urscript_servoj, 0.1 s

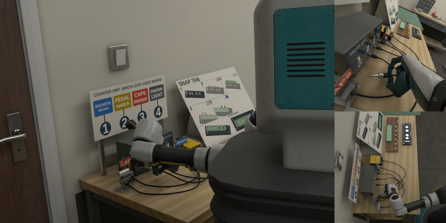R joints 19 4 73 -37 -91 118, 474 -390 23, 28 -13 -95, -41 -91 1, 0, tips 16 37 106, 23 52 108, 7 45 63, -10 43 56, -22 41 51. Torso joints 399. Base. Camera -61 731 540, 40 -89 -24, -92 -39 -7
servoj([0.3342, 0.0744, 1.2712, -0.6451, -1.5958, 2.0585])
rq_move(255)
set_thumb([0.016, 0.037, 0.106])
set_index([0.023, 0.052, 0.108])
set_middle([0.007, 0.045, 0.063])
set_ring([-0.010, 0.043, 0.056])
set_little([-0.022, 0.041, 0.051])
set_torso([0.399])
set_base([0.000, 0.000, 0.0000])

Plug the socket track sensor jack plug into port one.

servoj([0.3506, 0.0764, 1.2441, -0.6434, -1.5842, 2.0661])
rq_move(254)
set_thumb([0.018, 0.046, 0.102])
set_index([0.020, 0.044, 0.103])
set_middle([0.007, 0.044, 0.063])
set_little([-0.021, 0.041, 0.051])
set_base([0.000, 0.000, 0.0002])
